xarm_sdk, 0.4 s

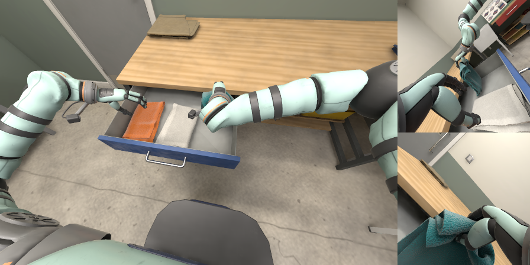R 578 37 848, 48 0 -88, 88 0 48, 7, tips 11 33 103, 17 52 105, 4 53 105. L 454 312 872, 15 -30 -94, -42 84 -34, 53, tips 13 -6 105, 18 -72 105, 4 -72 105. Base. Head 12 46. Camera 205 18 1231, 47 14 -87, 19 -98 -5
right.set_servo_cartesian([578.3, 37.5, 847.9, 151.5, -0.1, 90.0])
right.set_gripper_position(76)
right.move_thumb(10.5, 32.7, 102.9)
right.move_index(16.7, 51.7, 104.5)
right.move_middle(4.1, 53.4, 104.7)
left.set_servo_cartesian([454.4, 312.2, 871.8, -160.3, -0.1, -153.4])
left.set_gripper_position(562)
left.move_thumb(12.6, -6.4, 104.6)
left.move_index(17.9, -72.3, 105.5)
left.move_middle(3.8, -72.4, 105.1)
base.move(0.0, 0.0, 0.0)
head.move(11.5, 45.8)

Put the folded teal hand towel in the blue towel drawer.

right.set_servo_cartesian([554.6, 37.6, 824.3, 156.9, 0.0, 90.0])
right.set_gripper_position(0)
right.move_thumb(17.6, 66.8, 81.8)
right.move_index(16.9, 27.9, 92.6)
right.move_middle(4.2, 39.5, 98.6)
left.set_servo_cartesian([454.5, 312.2, 871.5, -160.3, -0.1, -153.4])
left.set_gripper_position(563)
left.move_thumb(12.7, -6.2, 104.6)
left.move_index(17.9, -72.4, 105.4)
left.move_middle(3.8, -72.5, 105.1)
base.move(-0.1, 0.0, 0.0)
